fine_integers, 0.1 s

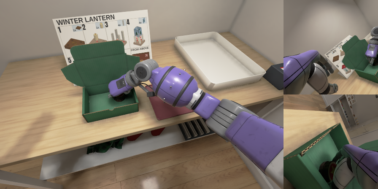R 584 -11 17, 46 4 -89, -10 100 0, 33, tips 13 14 124, 15 79 125, 6 44 63, -10 43 56. L 420 314 249, 45 -21 -87, -78 37 -50, 30, tips 15 -24 124, 21 -70 125, 4 -69 125, -12 -70 122. Base. Head -14 51. Camera 172 -18 508, 61 -15 -78, -24 -97 0
58390,-1126,1745,-1306,26640,276,3280,1348,1414,12430,1503,7943,12532,623,4444,6315,-983,4277,5607,42003,31431,24911,-14971,23535,-6285,2983,1518,-2445,12432,2098,-6964,12543,403,-6892,12537,-1249,-6991,12164,0,0,0,-2432,8887

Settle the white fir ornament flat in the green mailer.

58341,-1132,1615,-1307,26666,255,3586,1500,1293,12423,1603,8242,12532,623,4400,6319,-984,4152,5602,42000,31423,24938,-14972,23535,-6288,2977,1516,-2454,12433,2096,-6967,12541,402,-6889,12540,-1250,-6988,12167,8,-6,0,-2433,8860
